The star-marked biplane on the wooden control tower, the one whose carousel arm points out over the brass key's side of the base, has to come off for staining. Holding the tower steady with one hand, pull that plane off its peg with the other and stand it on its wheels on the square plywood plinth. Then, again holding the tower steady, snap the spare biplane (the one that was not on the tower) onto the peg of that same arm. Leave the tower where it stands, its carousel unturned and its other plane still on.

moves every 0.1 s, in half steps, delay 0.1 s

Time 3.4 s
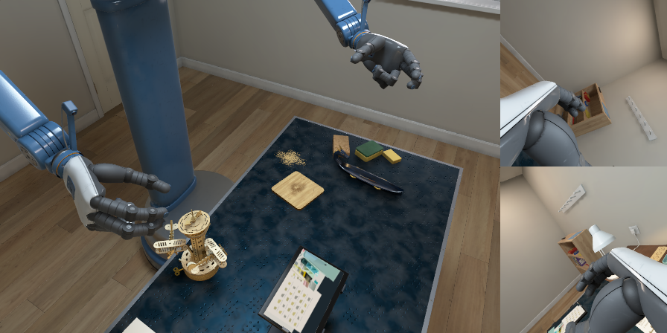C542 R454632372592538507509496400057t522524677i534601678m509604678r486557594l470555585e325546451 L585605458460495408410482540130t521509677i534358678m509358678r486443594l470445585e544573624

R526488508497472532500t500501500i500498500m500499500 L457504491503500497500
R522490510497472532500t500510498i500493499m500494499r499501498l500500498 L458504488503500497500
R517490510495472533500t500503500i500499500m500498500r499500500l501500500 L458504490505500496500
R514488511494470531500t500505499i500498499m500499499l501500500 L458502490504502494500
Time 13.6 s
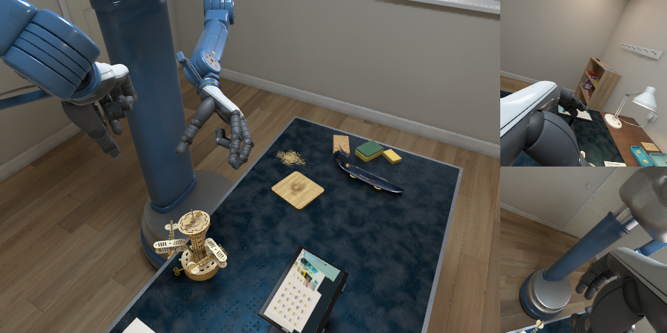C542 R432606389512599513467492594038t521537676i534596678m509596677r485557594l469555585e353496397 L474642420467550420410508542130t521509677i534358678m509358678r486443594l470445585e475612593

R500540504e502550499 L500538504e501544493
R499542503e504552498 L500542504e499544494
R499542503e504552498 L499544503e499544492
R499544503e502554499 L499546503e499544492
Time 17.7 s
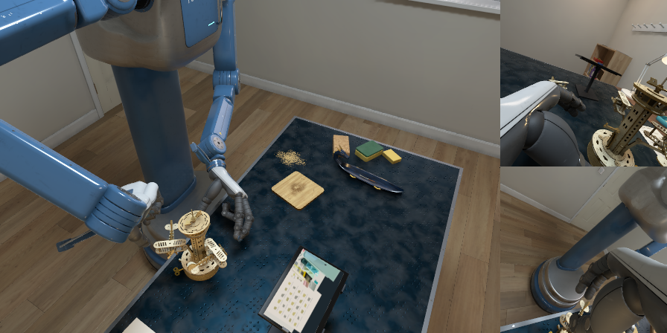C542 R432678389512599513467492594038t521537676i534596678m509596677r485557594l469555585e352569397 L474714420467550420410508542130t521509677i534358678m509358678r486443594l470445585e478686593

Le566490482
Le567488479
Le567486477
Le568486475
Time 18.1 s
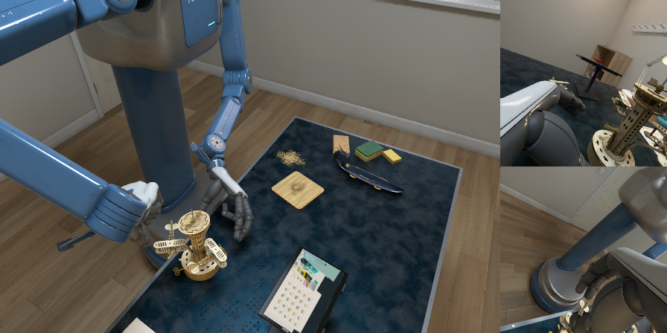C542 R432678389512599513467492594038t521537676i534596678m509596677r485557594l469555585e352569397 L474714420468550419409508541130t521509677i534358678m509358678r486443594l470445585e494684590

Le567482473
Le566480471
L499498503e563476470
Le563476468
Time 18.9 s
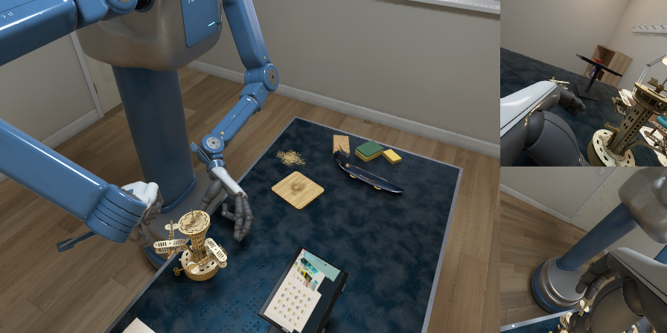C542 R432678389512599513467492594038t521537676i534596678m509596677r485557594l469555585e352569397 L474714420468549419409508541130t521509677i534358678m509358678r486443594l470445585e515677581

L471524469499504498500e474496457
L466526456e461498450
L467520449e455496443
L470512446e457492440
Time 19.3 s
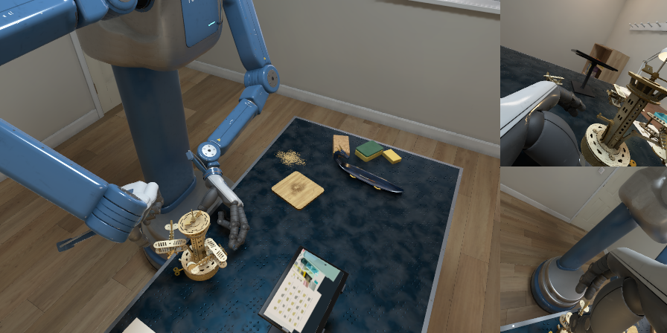C542 R432678389512599512467492594038t521537676i534596678m509596677r485557594l469555585e352569397 L469719414466549420410509543130t521509677i534358678m509358678r486443594l470445585e512676574

L476506456e459494450
L484502468e460498467
L491500484e471500484
hold
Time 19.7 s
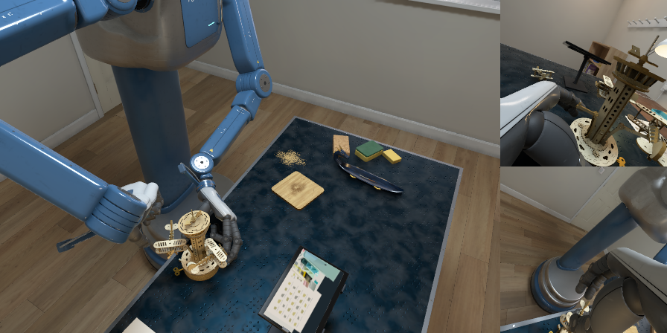C542 R432678389512599513467492594038t521537676i534596678m509596677r485557594l469555585e352569397 L464721403466549420410509543130t522509677i534358678m509358678r486443594l470445585e503675564

hold
hold
hold
hold
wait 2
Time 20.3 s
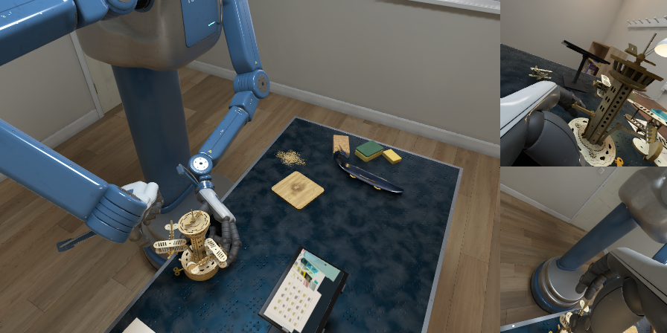C542 R432678389512599513467492594038t521537676i534596678m509596677r485557594l469555585e352569397 L464722403467550420410509543130t521509677i534358678m509358678r486443594l470445585e503675564

hold
R499498503 Lt500498500i500502500m500503500
R499500503 Lt500495500i500506500m500506500
R502502504 Lt500492500i500509500m500509500
R502502504 Lt500490500i500510500m500510500
R500502504 Lt500490500i500510500m500510500
Lt500490500i500510500m500510500
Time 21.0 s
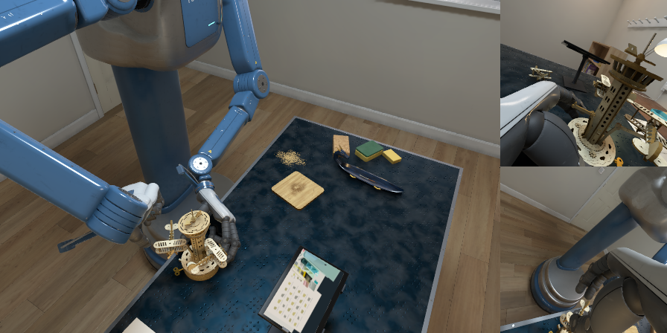C542 R432678389512599513467492594038t521537676i534596678m509596677r485557594l469555585e352570397 L464722403467550420410509543112t522500677i534368678m509367678r486443594l470445585e503675564

R500500504 Lt500490500i500510500m501500500
R501500502 Lt500503500i500510500m500499500
R501502502 Li500510500
R502504504 L500496500i500510500
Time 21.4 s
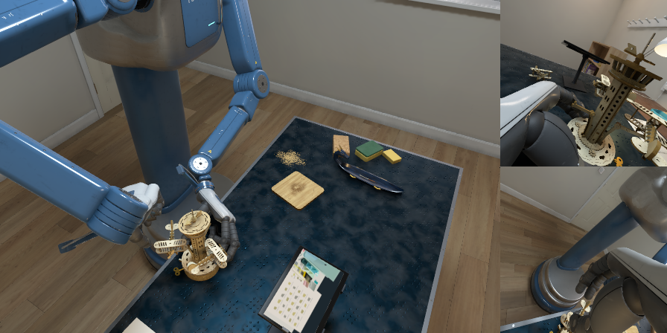C542 R432679390512599513467492594038t521537676i534596678m509596677r485557594l469555585e353570397 L464722403467550420410509543098t521494677i534381678m509369678r486443594l470445585e503675564

R500504504 Li500511500m501500500
R500504504 Lt500501500i500511500m501500500
R500504504 Li500511500
R500504504 Li500510500
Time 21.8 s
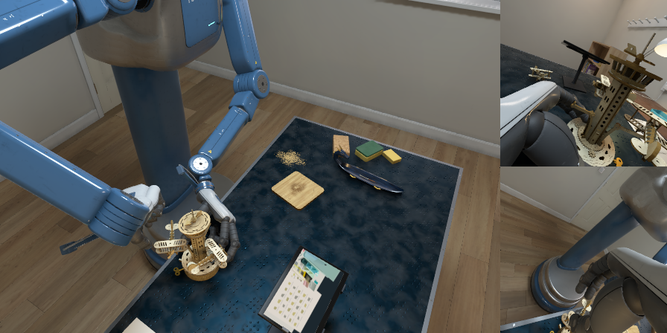C542 R432680390512599513467492594038t521537676i534596678m509596677r485557594l469555585e353571397 L464722403467550420410509543095t521498677i534395678m509369678r486443594l470445585e503675564

R502504504 Lt500501500i500510500m499500500
R501504502 Li500502500
R500504504 L499500503t500495500i499503499m500503500r500500499l500500499e502496490
R499502503 Lt500487501i499505498m500507500r500500496l501500496e509492485
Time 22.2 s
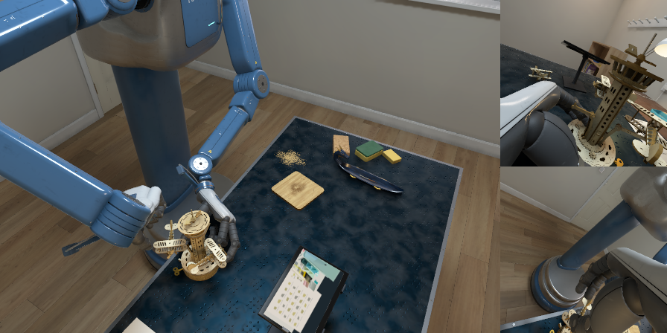C542 R433682390512598513467492594038t521537676i534596678m509596677r485557594l469555585e353572397 L464722403467550420410509543091t521499677i534405679m509369678r486443594l470445585e503675564

R500502504 L499500503t500482501i499508498m500509500r500500496l501499496
R502504504 Lt500484501r500500496l502499496
R500504504502502499500 Lt500483500i499511497m500508499r500500496l501499496
R499504503 Lr500499496
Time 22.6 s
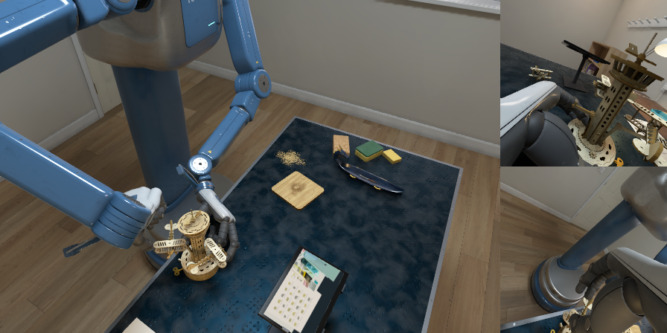C542 R433683390512599513467492594038t521537676i534596678m509596677r485557594l469555585e353573397 L464722403467549420410509543086t522496677i534404678m509372678r486443590l470444581e504674563

R501504502 Lr500499496l500499497
R502504504 Lr500499496l500499497
R502502504
R500502504 Lr500499496l500499497
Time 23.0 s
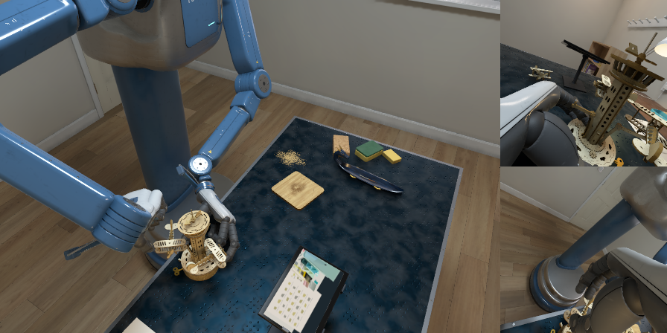C542 R433684390512598514468491594038t521537676i534596678m509596677r485557594l469555585e354574397 L464722403466550420410509543086t522496677i534404678m509373678r486443584l470443576e504674563

hold
R499500503
Lr499498499l500499499
R499500503
hold
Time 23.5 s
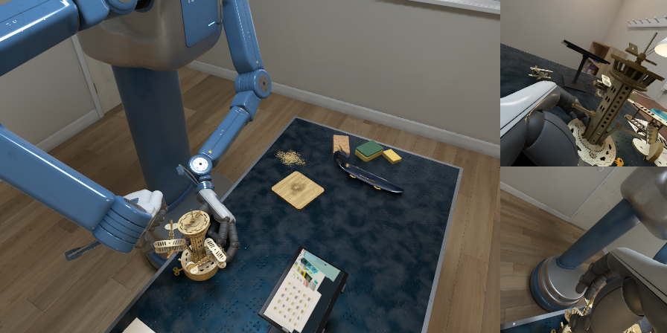C542 R433685390512598513468491594038t521537676i534596678m509596677r485557594l469555585e354574396 L464722403466550420410509543086t522496677i534404678m509373678r486441580l469441573e504674563

R500500504 Lr500498499
hold
R501500502
hold
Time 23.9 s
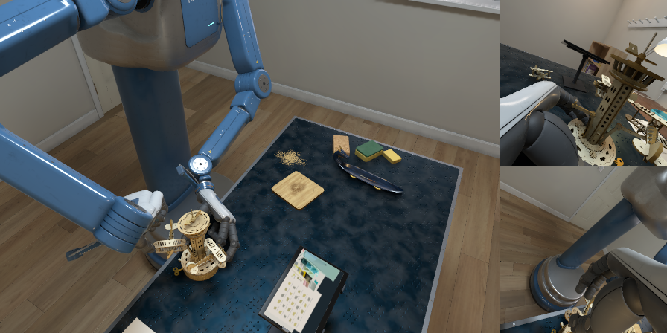C542 R433686390512598513468491594038t521537676i534596678m509596677r485557594l469555585e354575396 L464722403466550420410509543086t522496677i534404678m509373678r486439580l469441573e504674563

hold
hold
hold
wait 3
R506508504497500503500
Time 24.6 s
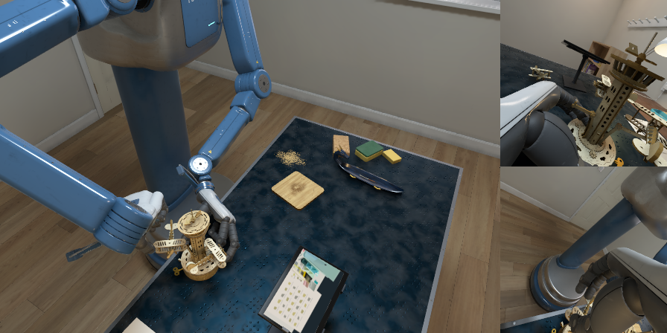C542 R433686390512598513468491594038t521537676i534596678m509596677r485557594l469555585e354575396 L464722403466550420410509543086t522496677i534404678m509373678r486439580l469441573e504674563

R512520508496500506500
R517530510496502506500
R517532508496502506500
R513530505
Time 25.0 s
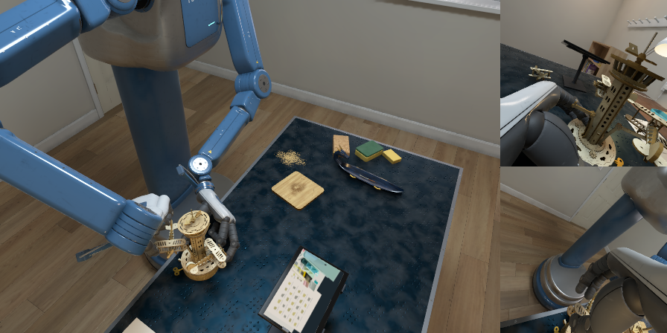C542 R436691391509599511469492595038t521537676i534596678m509596677r485557594l469555585e356580396 L464722403466550420410509543086t522496677i534404678m509373678r486439580l469441573e504674563

R509526505
R503518503
R502514504
R502506504
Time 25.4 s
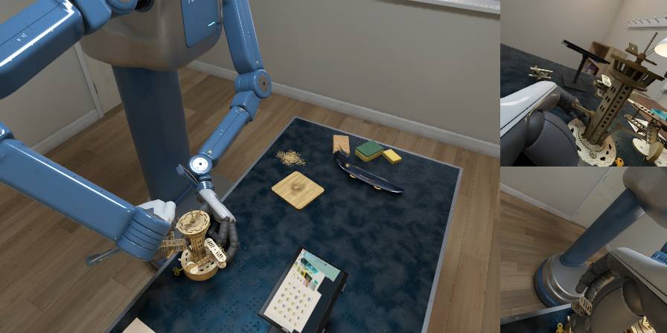C542 R437696391507599511469492595038t521537676i534596678m509596677r485557594l469555585e358586395 L464722403467550420410509543086t522496677i534404678m509373678r486439580l469441573e504674563

hold
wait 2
Rl501500500
R499496503501500502500t500503500i500497500m500497500
Rt500504500i500496500m500496500
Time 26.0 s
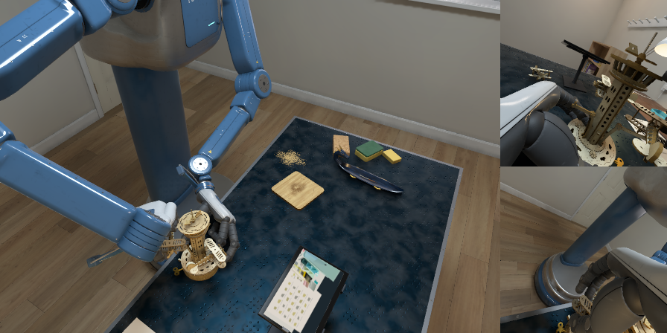C542 R437697391508599511469492595038t521537676i534596678m509596677r485557594l470556585e358587395 L464722403466550420410509543086t522496677i534404678m509373678r486439580l469441573e504674563

Rt500504500i500496500m500496500
Rt500503500i500496500m500496500
Rt500503500i500496500m500496500
Rt500503500i500496500m500496500
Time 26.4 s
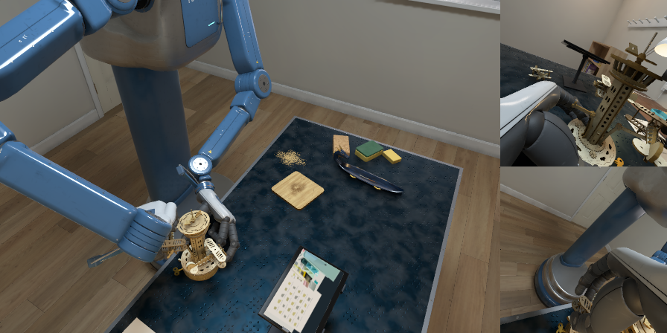C542 R437697391507599511469491595029t521541676i534592678m509592677r485557594l470556585e359587395 L464722403467550420410509543086t522496677i534404678m509373678r486439580l469441573e504674563

Rt500503500i500496500m500496500
Rt500503500i500495500m500496500
Rt500503500i500495500m500496500
Rt500504500i500495500m500496500
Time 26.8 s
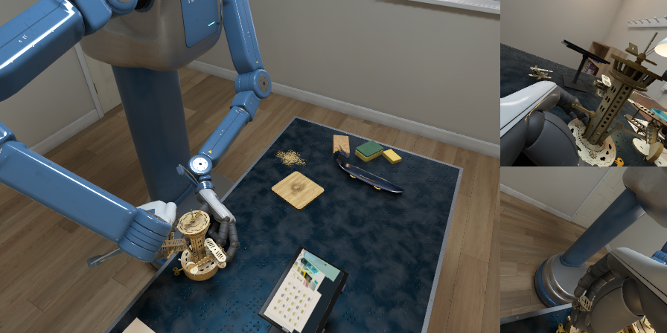C542 R437697391507599511469491595020t521545676i534586678m509586678r485557594l470556585e359587395 L464722403467550420410509543086t522496677i534404678m509373678r486439580l469441573e504674563

Rt500504500i500495500m500496500
Rt500504500i500495500m500496500
Rt500504500i500495500m500496500
Rt500504500i500495500m500496500
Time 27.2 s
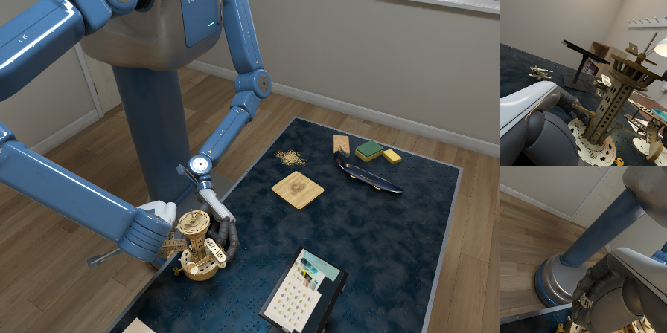C542 R437697391507599511469491595010t522550676i534580678m509581678r485557594l470556585e359587395 L464722403467550420410509543086t522496677i534404678m509373678r486439580l469441573e504674563

Rt500504500i500495500m500495500
Rt500504500m500495500
Rt499500500i500499500m500499500
Rt500506498i499497498m500498498r500500499l500500499
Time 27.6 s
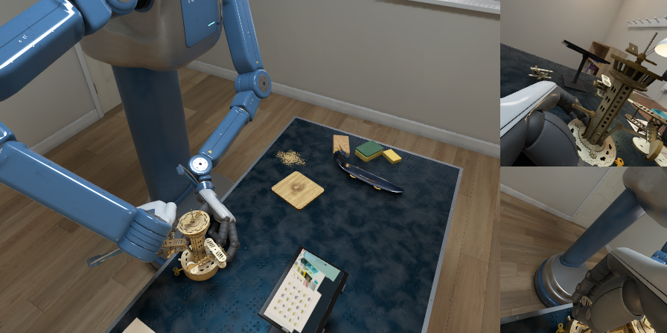C542 R437697391507599511469491595002t522553677i534575679m509577678r485557594l470556585e359587395 L464722403467550420410509543086t522496677i534404678m509373678r486439580l469441573e504674563

Rt501511496i498494498m500496497r500500496l500500496
Rt502515495i498493497m500494497l501500496
Rt501513496i498492497r500500496l501501496
R501496502t501513496i498491497m499493497r500501496l501501496
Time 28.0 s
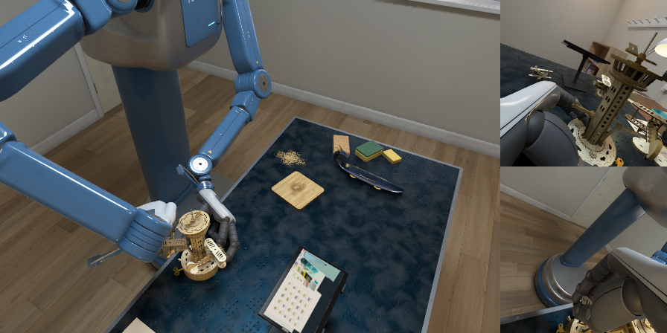C542 R437697391507599511469491595000t522555676i534575678m509576678r486557590l470556581e359587395 L464722403467550420410509543086t522496677i534404678m509373678r486439580l469441573e504674563

R501492502501498502500r500501496
R503490501502498504500m500494497r500501496l501501497
R504488500501496508500r500501496l500501497
R504486498502494510500
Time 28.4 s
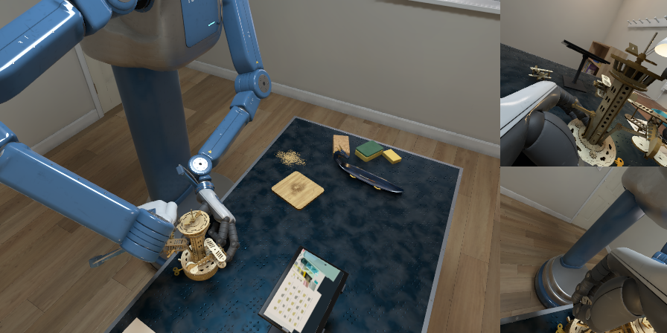C542 R438696391505599512468490594000t522555676i534574678m509576678r486557585l470557577e359588395 L464722403467550420410509543086t522496677i534404678m509373678r486439580l469441573e504674563

R504486498502492510500r500501496l500501497
R504486498504492509500
R504490498506490508500
R504492498508490508500t501514496r499502499l500501499
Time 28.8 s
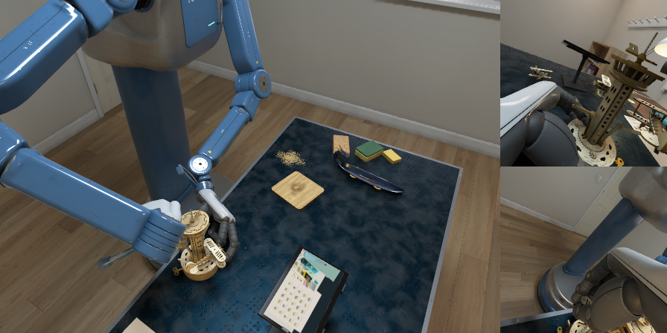C542 R438693390497599514464486592000t522555676i534573678m509576677r486558581l469559573e363593395 L464722403466550420410509543086t522496677i534404678m509373678r486439580l469441573e504674563

R504496498508490508500
R502494499506490504500
R497494503499498498500m499493497r500502499
R492492506493508494500
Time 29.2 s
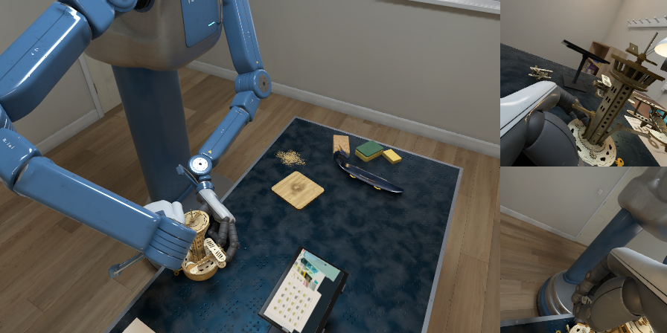C542 R438693390493598519458479588000t522556676i534574678m509576677r485560580l469560573e367599394 L464722403466550420410509543086t522496677i534405678m509373678r486439580l469441573e504674563

R492492506
R495494504497504497500
Ri497491497m500495498
hold
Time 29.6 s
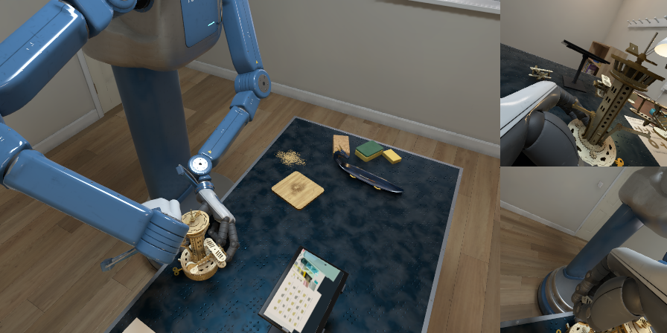C542 R438692390496599516461484591000t522557676i534574678m508575677r486561579l469560573e364594394 L464722403467549420410509543086t522496677i534405678m509373678r486439580l469441573e504674563

hold
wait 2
R497498503
hold
hold
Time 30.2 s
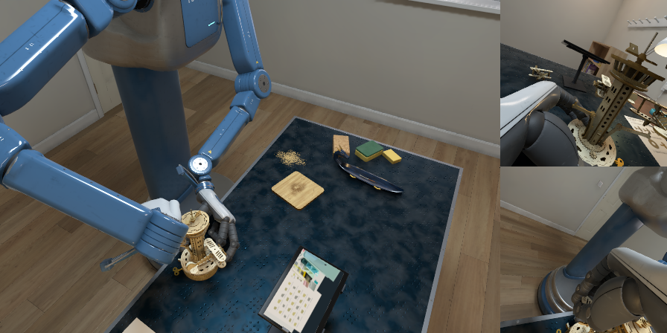C542 R438692390497599516462484591000t522557676i534573679m509575677r486561579l469560573e364594394 L464722403466550420410509543086t522496677i534405678m509374678r486439580l469441573e504674563

hold
R493492503
R486484502
R472470501
R461460502
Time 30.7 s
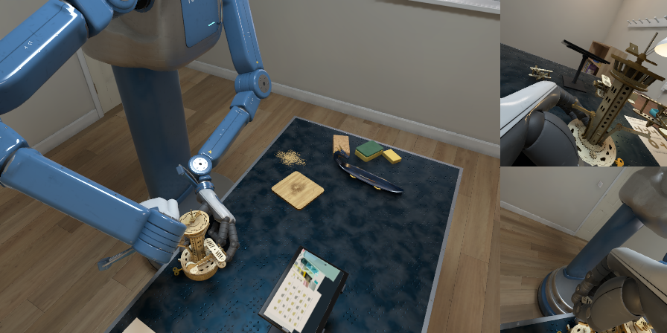C542 R436691390497599516462484591000t522557676i534573679m509575677r486561579l469560573e363592395 L464722403466550420410509543086t522496677i534405678m509374678r486439580l469441573e504674563

R455446511
R457434526500502500500
R466422548
R474416566500502500500
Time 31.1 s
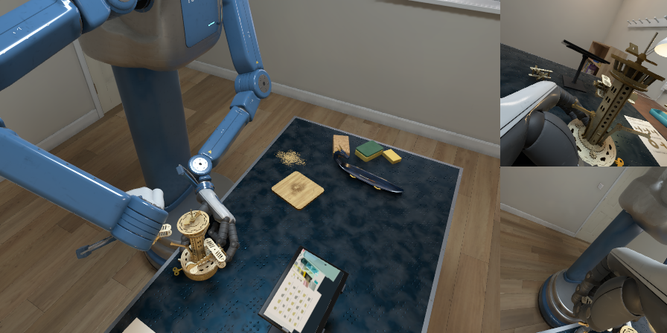C542 R428681392497599515462485591000t522557676i534573679m509575677r486561579l469560573e356578396 L464722403466549420410509543086t522496677i534405678m509373678r486439580l469441573e504674563

R484416579
R493418584502504499500
R509430586502506499500
R525442583500508500500
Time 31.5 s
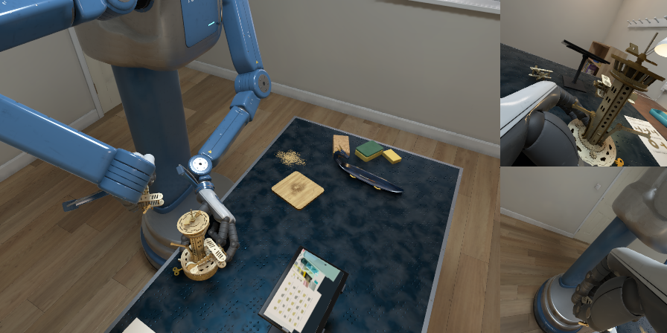C542 R424665406497599513463487592000t522557676i534573679m509575677r486561579l469560573e349559400 L464722403466549420410509543086t522496677i534405678m509373678r486439580l469441573e504674563

R549462581500510500500
R569476579497512499500
R584490577497514497500
R593496577497514497500
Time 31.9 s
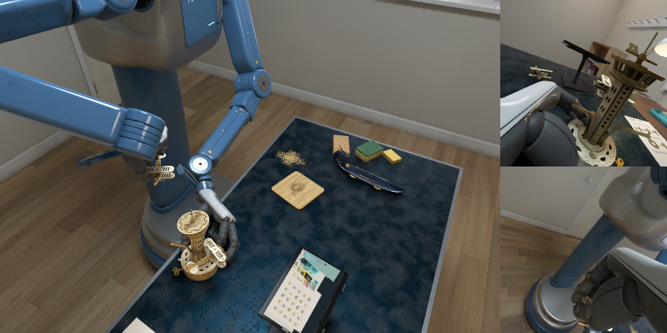C542 R433657422498599511469489594000t522557676i534573679m509575677r486561579l469560573e349558400 L464722403467549420410509543086t522496677i534405678m509373678r486439580l469441573e504674563

R595498578496514495500
R597498578494514496500
R596498576494514496500
R596498576494514496500e575612482
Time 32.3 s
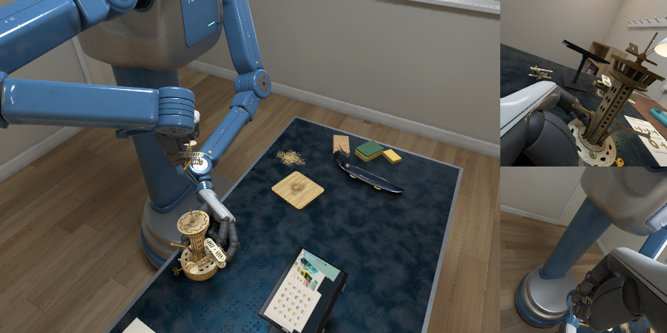C542 R451657437499600506478494597000t522557676i534573679m509575677r486561579l469560573e357578395 L464722403467550420410509543086t522496677i534405678m509373678r486439580l469441573e504674563

R596502574494514496500t501512496i497490496m500496499
R596510569493514494500
R594526561493514494500
R594540551493514494500
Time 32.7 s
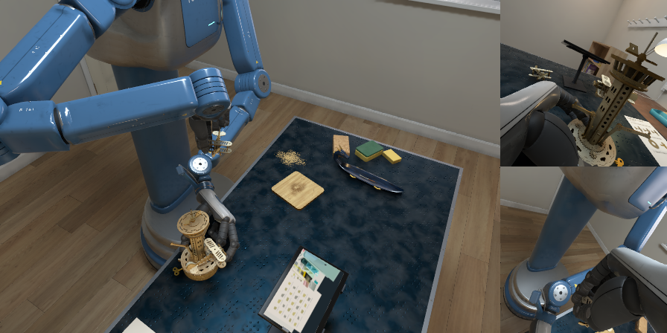C542 R470658451500600501488499599000t522556676i534573679m509575677r486561579l469560573e374601392 L464722403467549420410509543086t522496677i534405678m509373678r486439580l469441573e504674563

R591556539494514496500
R590566531494514496500
R589574529493514494500
R589574529491514495500
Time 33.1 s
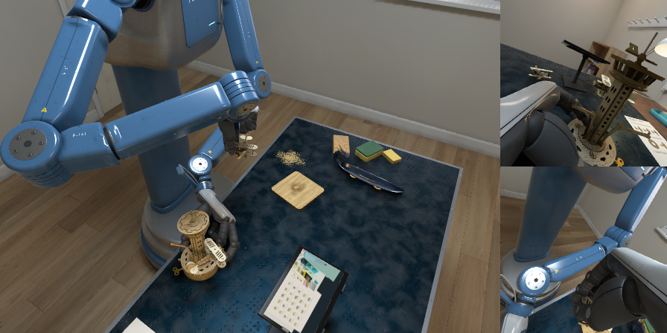C542 R488669458500600496497504600000t522556676i534573678m509575677r486561579l469560573e393619395 L464722403467550420410509543086t522496677i534405678m509373678r486439580l469441573e504674563

R588574527491514495500
R590574526491514495500
R590574526490514493500
R588574527490514493500
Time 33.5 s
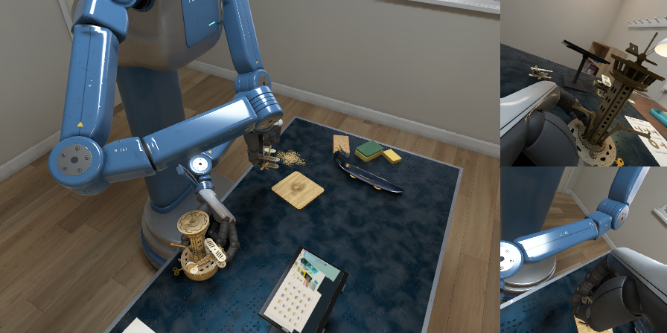C542 R509686464500600490508510599000t522556676i534573679m509575677r486561579l469560573e412635403 L464722403467550420410509543086t522496677i534405678m509373678r486439580l469441573e504674563

R584572527491512495500 Lt499483500i498510498m501506500
R578572525493512494500
R563570520493510494500
R546566515493506494500
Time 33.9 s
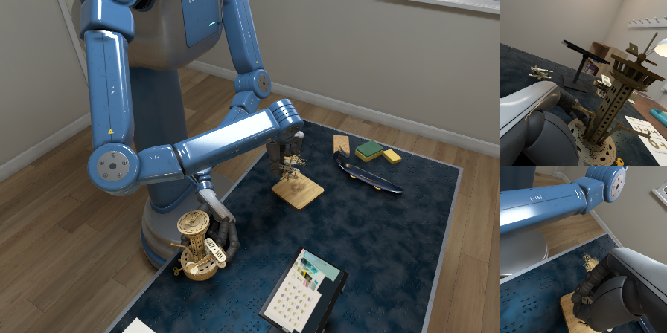C542 R524699468500599486516514598000t522556676i534573679m509575677r486561579l469560573e422642408 L464722403467549420410509543086t522496677i534405678m510373678r486439580l469441573e504674563

R526556508
R511546504498502496500
R503532503
R502520504
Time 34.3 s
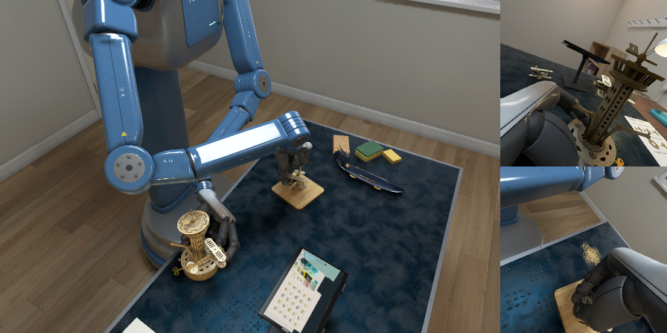C542 R530711469501599483520516597000t522556676i534573679m509575677r486561579l469560573e426647413 L464722403467549420410509543086t522496677i534405678m510373678r486439580l469441573e504674563

R501508502
R499502503
hold
hold
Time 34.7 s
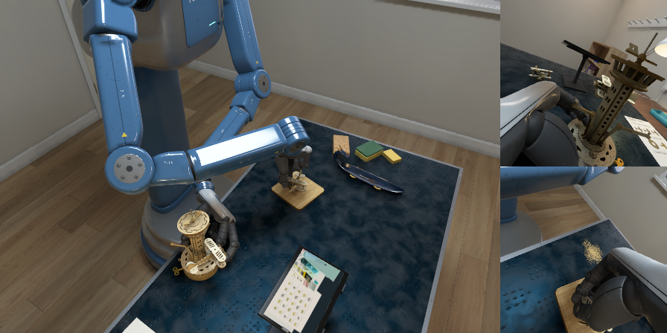C542 R530714469501599483520516597000t522556676i534573679m509575677r486561579l469560573e425648414 L464722403467549420410509543086t522496677i534405678m510373678r486439580l469441573e504674563

R503508501497498499500
R505520498497496497500
R505526498
R504522498497498499500
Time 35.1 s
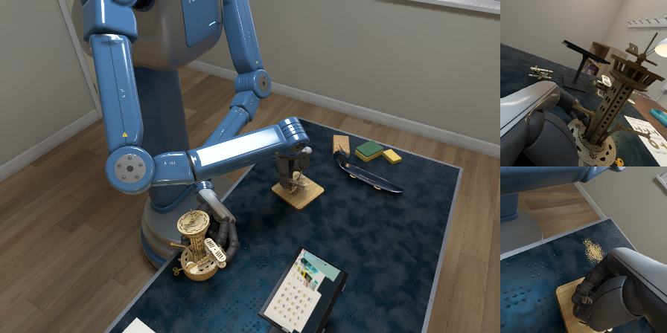C542 R531716469503598482519517597000t522556676i534573679m509575677r486561579l469560573e425648414 L464722403467549420410509543086t522496677i534405678m510373678r486439580l469441573e504674563

R503514501
R501506502
hold
hold
